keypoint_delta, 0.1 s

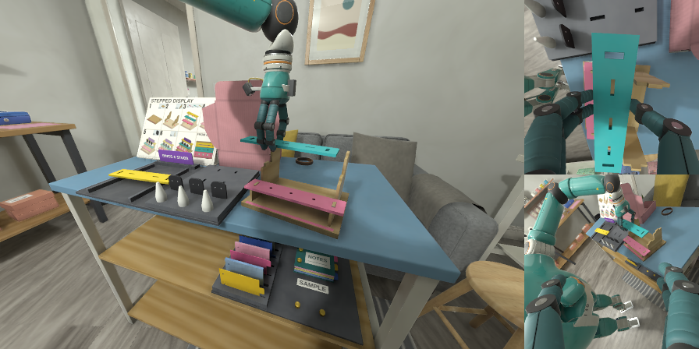R 262 -161 31, -64 55 54, 77 43 46, 126, tips 0 -75 146, 12 74 147, -12 74 147. L 30 96 424, -1 100 0, 49 1 87, 44, tips 0 31 145, 12 -30 146, -12 -30 146. Base. Head 46 23. Camera 251, 0 40 92, 100 0 0

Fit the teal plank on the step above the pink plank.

R500500500 L527514489493500487507500513t500482495i500515496m500515496 B500500500
